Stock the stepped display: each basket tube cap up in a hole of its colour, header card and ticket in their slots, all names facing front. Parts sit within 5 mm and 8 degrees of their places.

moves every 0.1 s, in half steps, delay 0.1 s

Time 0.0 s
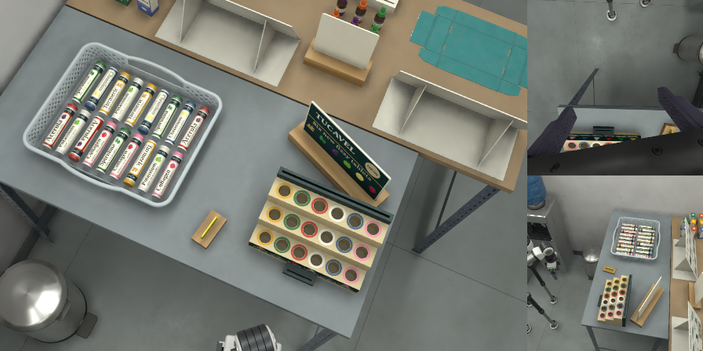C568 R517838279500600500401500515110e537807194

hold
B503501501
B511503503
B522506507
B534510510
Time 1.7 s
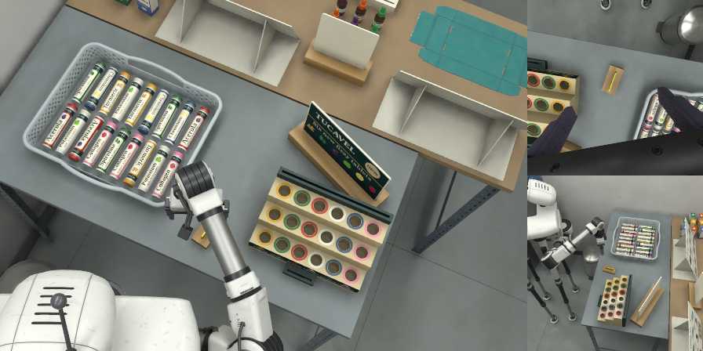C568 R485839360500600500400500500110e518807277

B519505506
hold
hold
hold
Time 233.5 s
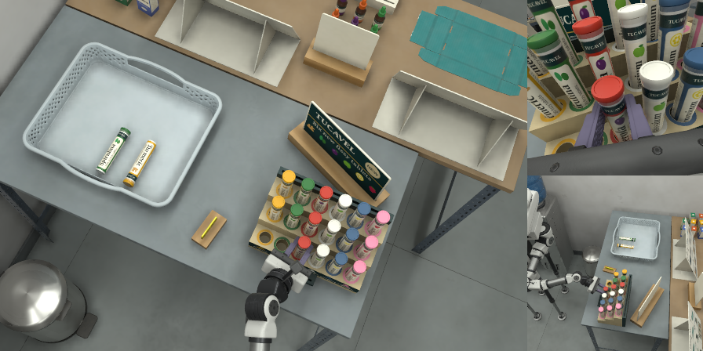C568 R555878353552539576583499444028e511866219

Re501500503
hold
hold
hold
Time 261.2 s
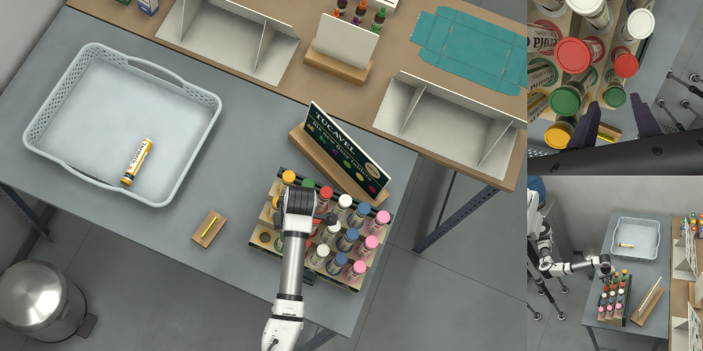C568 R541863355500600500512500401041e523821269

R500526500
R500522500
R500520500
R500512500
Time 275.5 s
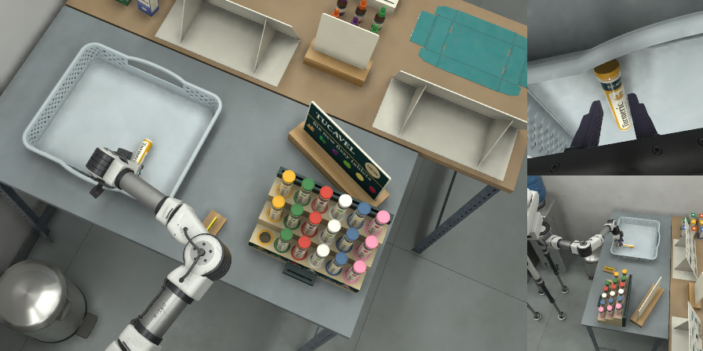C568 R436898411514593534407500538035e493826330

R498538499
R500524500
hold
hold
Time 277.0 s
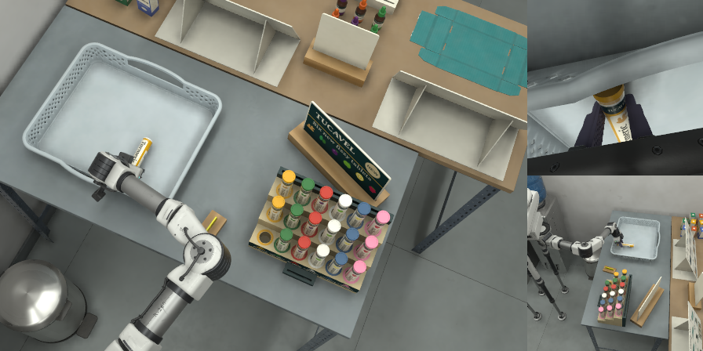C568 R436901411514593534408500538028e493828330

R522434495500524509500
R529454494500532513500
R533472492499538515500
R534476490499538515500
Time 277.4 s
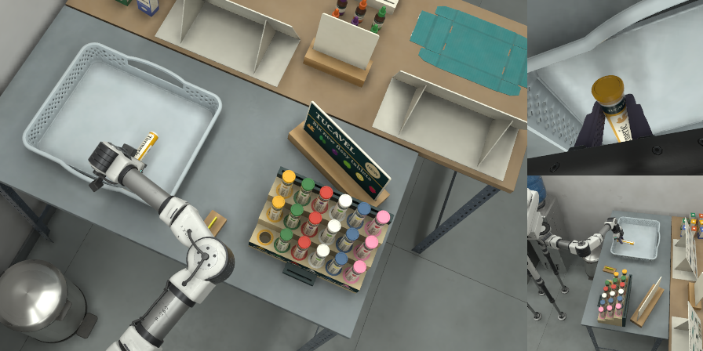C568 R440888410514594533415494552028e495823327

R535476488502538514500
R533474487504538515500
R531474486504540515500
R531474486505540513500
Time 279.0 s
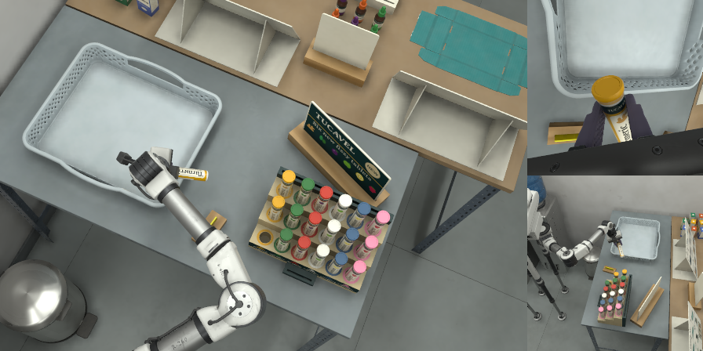C568 R465868397511593536513462592028e512818302

R531480477514538513500
R531482477514538513500
R531482477514536512500
R534482477514536512500
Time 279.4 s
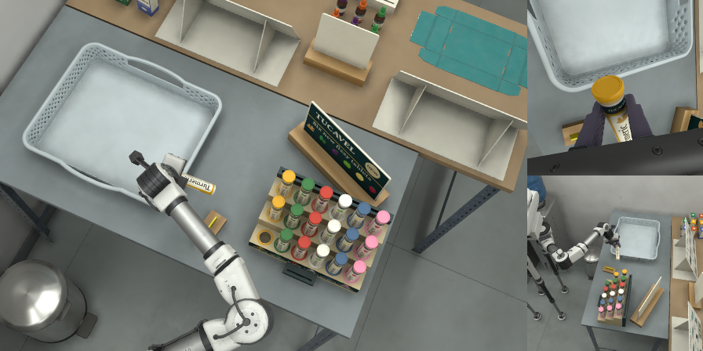C568 R471864392512590542540456581028e516817294

R534484477514536512500
R535486475516536512500
R535488475516536512500
R536488476516536512500
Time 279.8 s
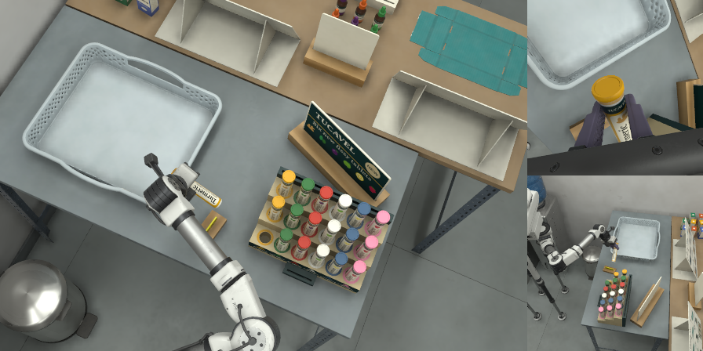C568 R478861388517586548562453562028e519817284

R536488476516536512500
R539490475516536512500
R540492473517534511500
R540494473519534511500
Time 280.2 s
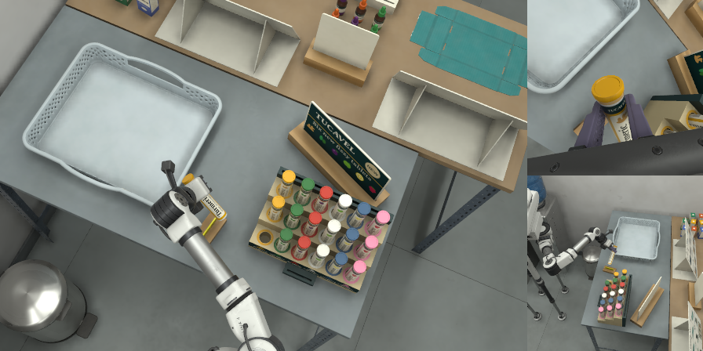C568 R486858382522582553580453538028e522819275

R540494473520534510500
R540496473520536510500
R541498471520536510500
R543500472520534510500
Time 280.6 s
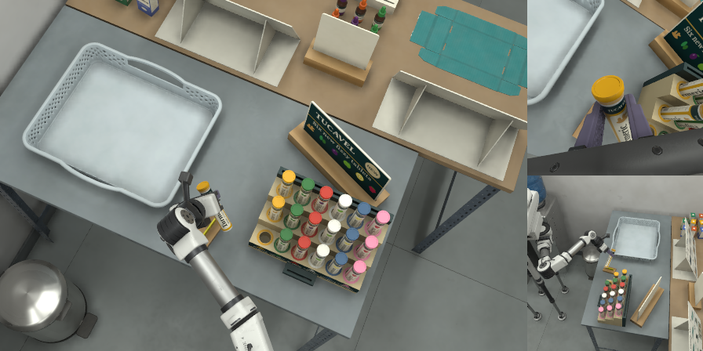C568 R494857377530576558589456511028e523822266

R545500471520534510500
R545502471520534510500
R546504469522534509500
R546506469523534507500
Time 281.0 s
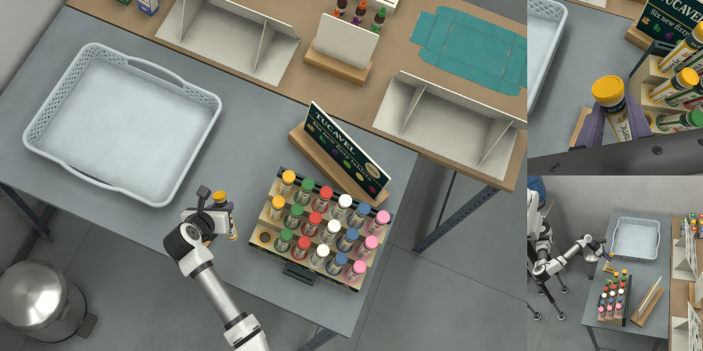C568 R503857370539570560591463483028e524826257

R546506469523534507500
R546506469523534507500
R546508469523534507500
R549510468523534507500
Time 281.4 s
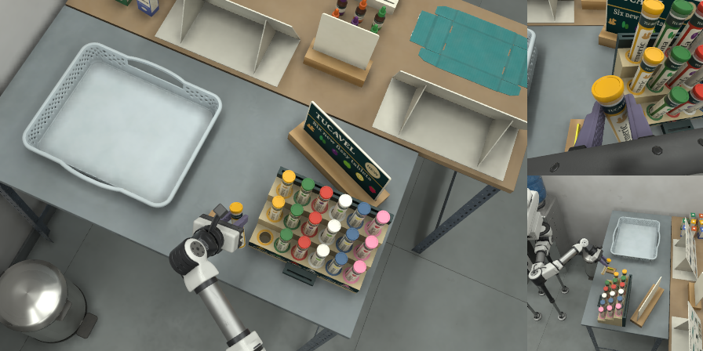C568 R513859364550562560586473456028e524833249

R549512468522534504500
R549514468522532504500
R545514471522530504500
R539512475521526503500
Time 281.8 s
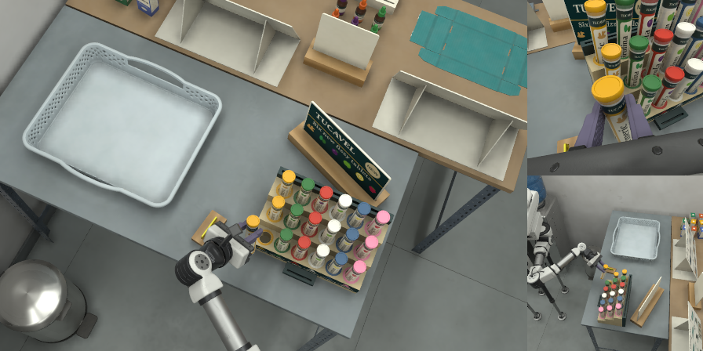C568 R522861357562554557573485434028e524842243

R526508484513518500500
R511504492
hold
R500500500500500500500
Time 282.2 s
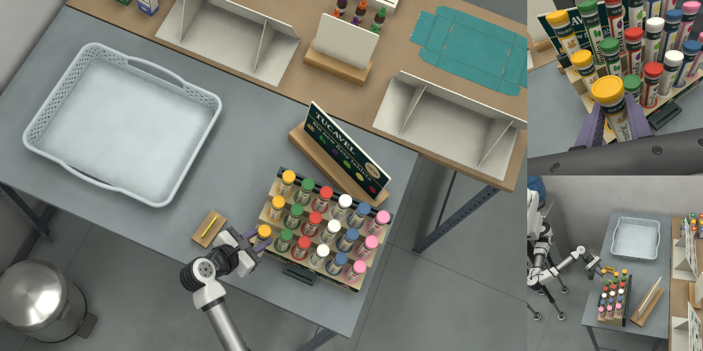C568 R528863354569549553564493424028e523847240

hold
R502500505501496503500
R505504513501486503500
R509508522501476503500
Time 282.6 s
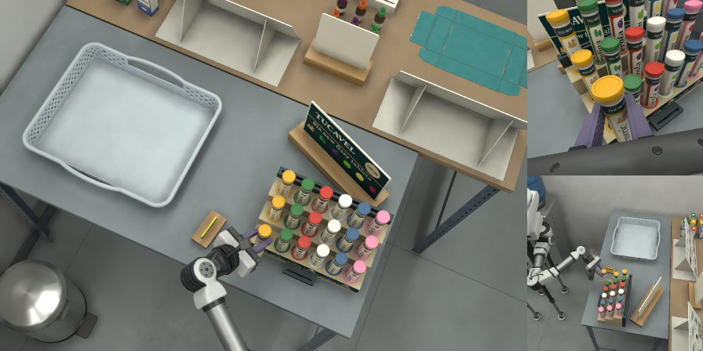C568 R528863354567550555566494425028e523847240

R510512529500468504500
R511516532500472504500
R515522537499484502500
R514522536500494500500
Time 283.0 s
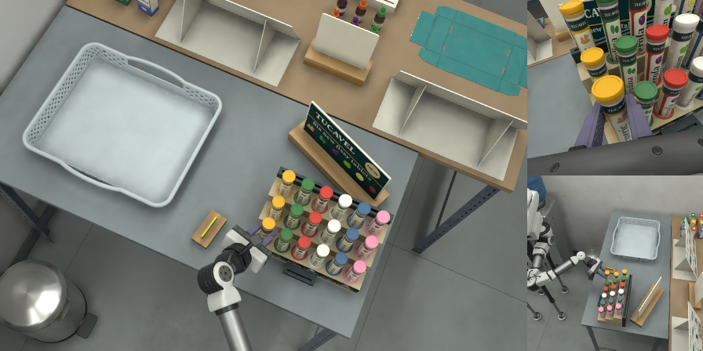C568 R531866360555551566578496438028e521850235

R510516529
R508508520e505498513
R506504514
R504502511
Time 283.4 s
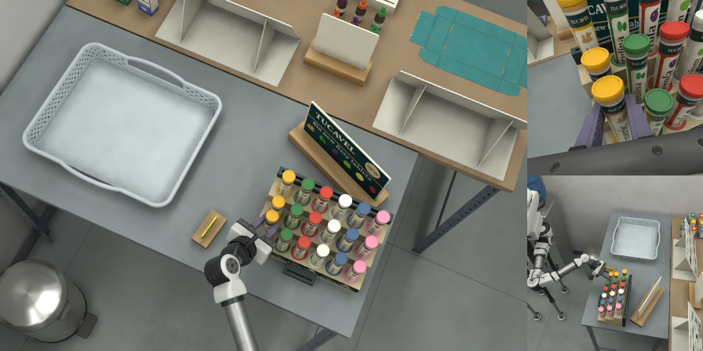C568 R533869366554551567579496439028e522852239

hold
R500502496504500497500
R495504487512500495500
R493510483517500493500
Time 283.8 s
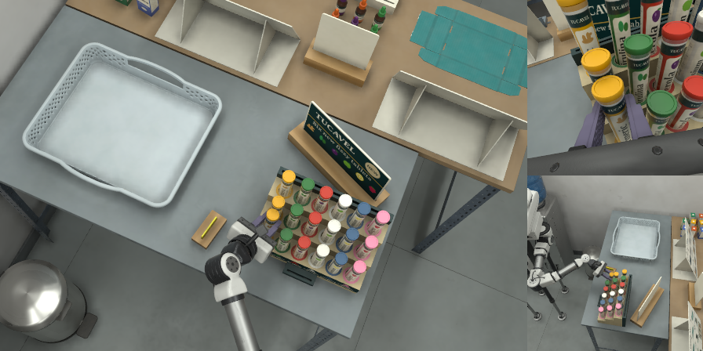C568 R533870366555550568579496439028e522852240

R491516482519500494500
R494524486516500495500
R495528491508498497500
R498526499503494499500
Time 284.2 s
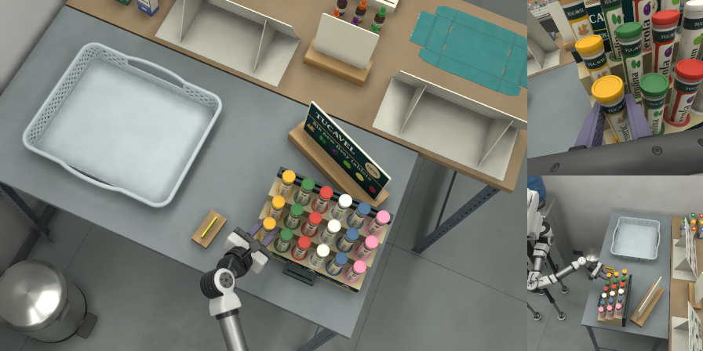C568 R532874363556539573579499439028e518863233

R500520500500494500500
R500512500
hold
hold
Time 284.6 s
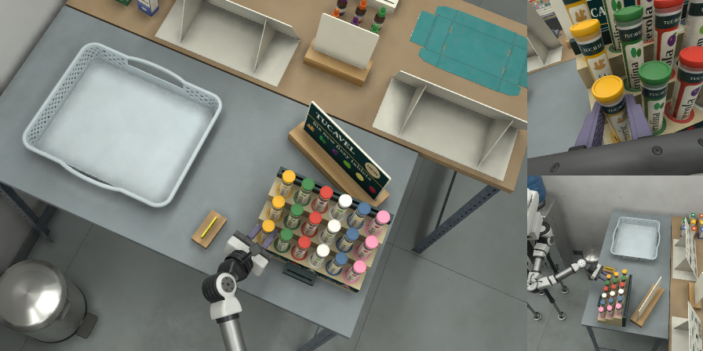C568 R532877363554539574581499441028e517866231

R500500500
hold
R500500500500500500510
R500500500500500500507
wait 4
R500500500500492500500
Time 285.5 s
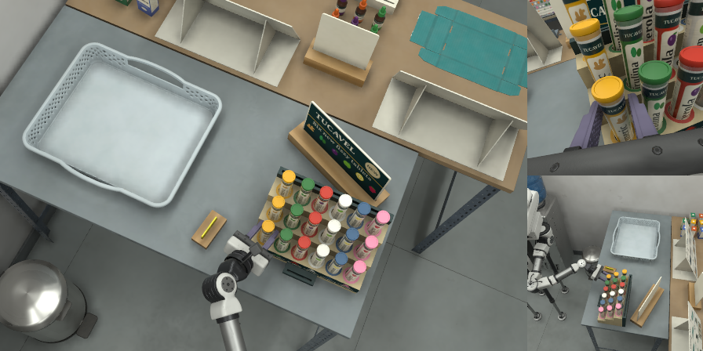C568 R532877363554539574581499441035e517866231

R497500501500480500500e497470474
R498498499500472500500
R497498501500470500500
R497502501499470502500
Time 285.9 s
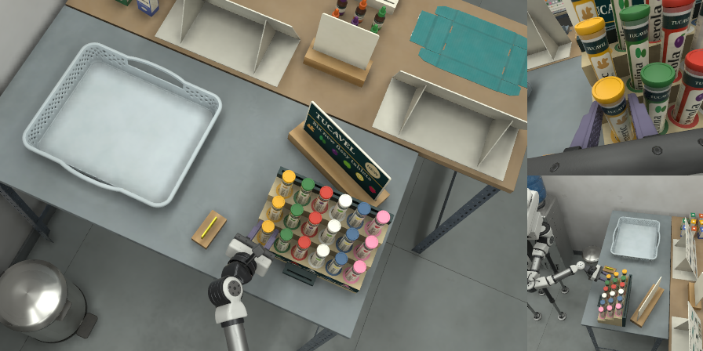C568 R531877363545539580587499451035e516861227

R497502501499468502500
R501500498500474500500
hold
R498500499
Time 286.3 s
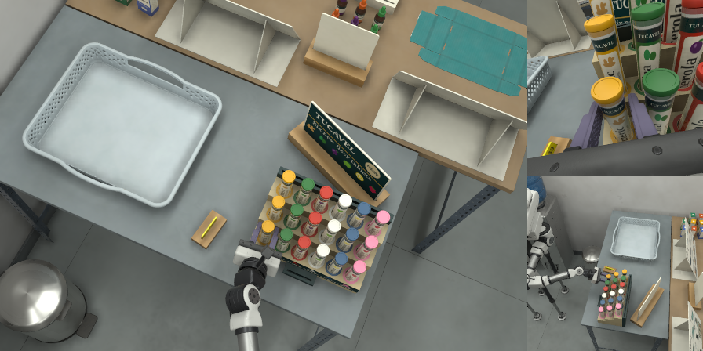C568 R531877363528539588595499470035e516850221

hold
hold
R500500500500500500465
hold
hold
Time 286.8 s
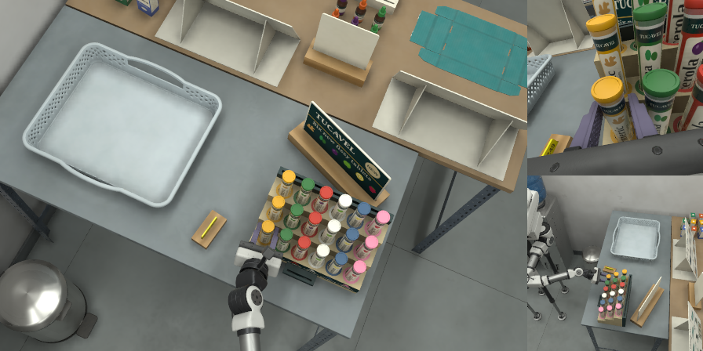C568 R531877363527539588596499471035e516849221

hold
hold
hold
R500500500500508500500
R502500501500522500500
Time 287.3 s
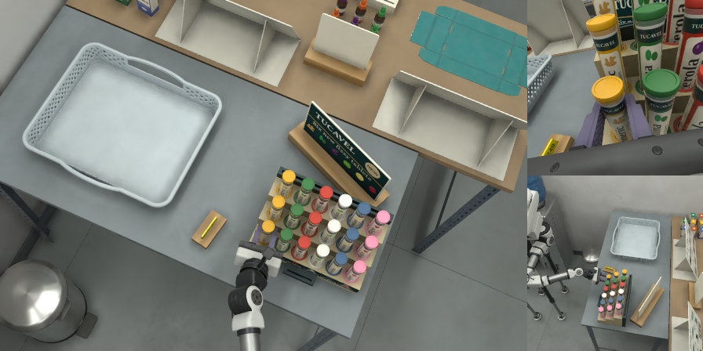C568 R531877363527539588596499471028e516849221

R502500501500532500500e501568525
R503500499500536500500
R503498499500530500500
hold
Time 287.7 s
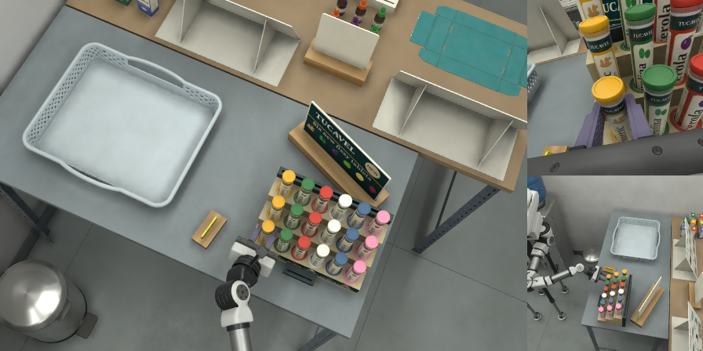C568 R532877363543539581589499454028e516861225

hold
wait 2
R500500500500500500510
R500500500500500500507
hold
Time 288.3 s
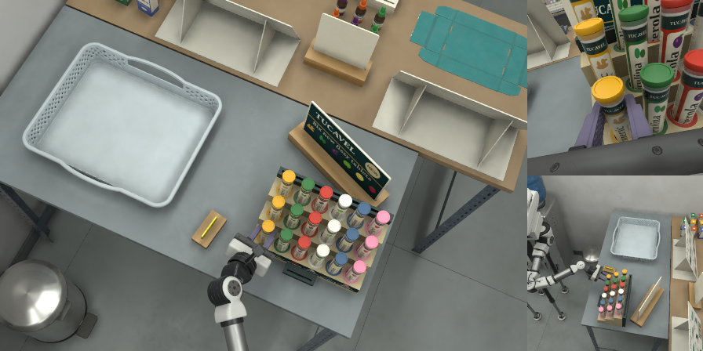C568 R532877363548539578585499448028e516864228

hold
hold
hold
R496498494
R492492485
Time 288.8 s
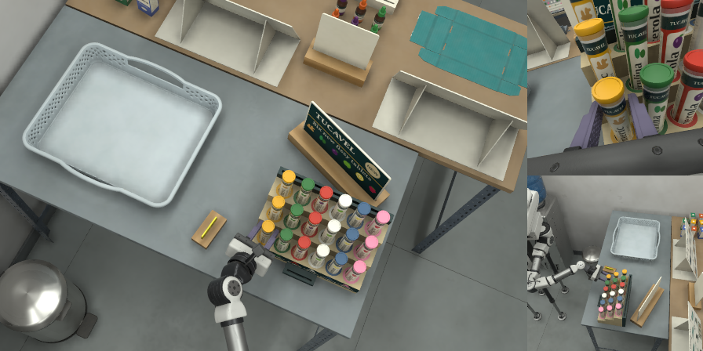C568 R532877363548539578585499448035e516864228

R483486472
R474478458e485486462
R473460455e488470461
R479432465e498444472
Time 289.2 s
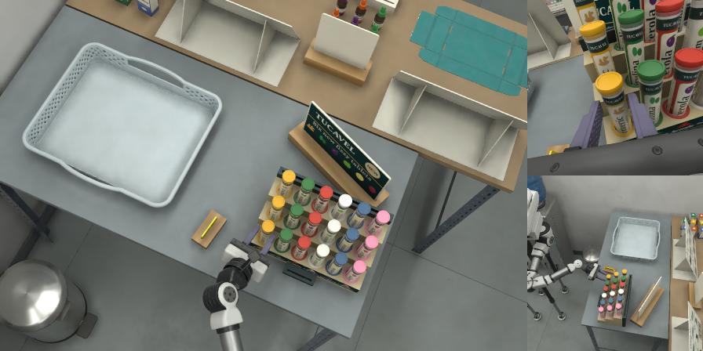C568 R528875358548539578585499448035e514863223

R487418480e506436487
R491422487e505440494
R495448491e502458496
R498474495
